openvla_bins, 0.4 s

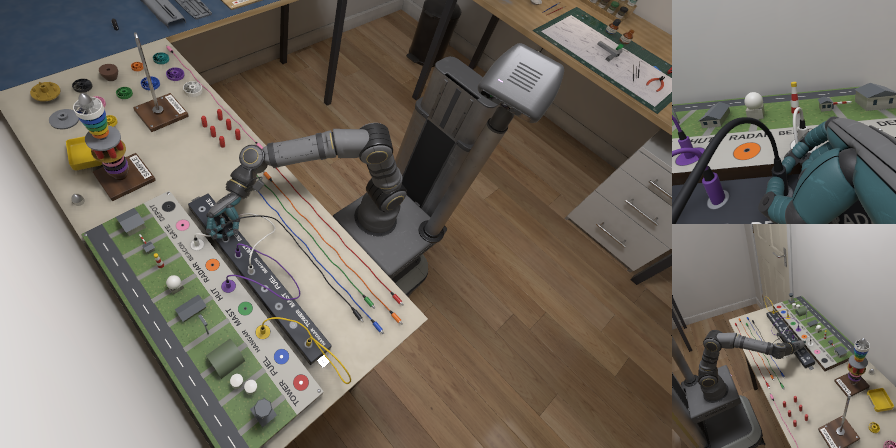R -282 37 1064, 13 98 16, -94 17 -30, 2, tips 17 29 91, 16 48 91, 6 38 53. Base. Camera 987, 13 -53 -84

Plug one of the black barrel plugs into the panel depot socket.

130 127 131 128 128 128 0 128 128 128 128 128 128 128 128 128 128 128 128
